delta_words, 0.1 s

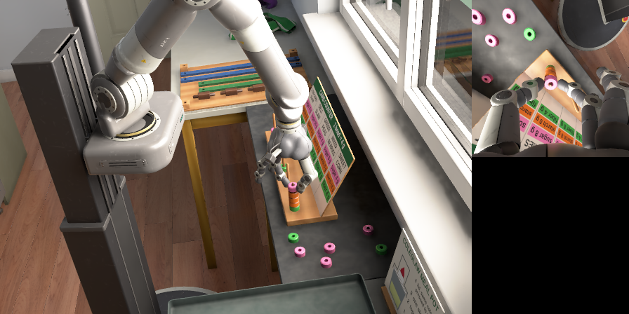R 48 969 1267, 0 100 0, -77 0 64, 24, tips 0 -24 176, 30 94 176, 0 23 178, -30 95 176. Camera 1083, -6 56 82, 99 11 0

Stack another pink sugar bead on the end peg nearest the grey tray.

R down 4 tipaway 0 open 3t500498500i500500500m500502500r500500500
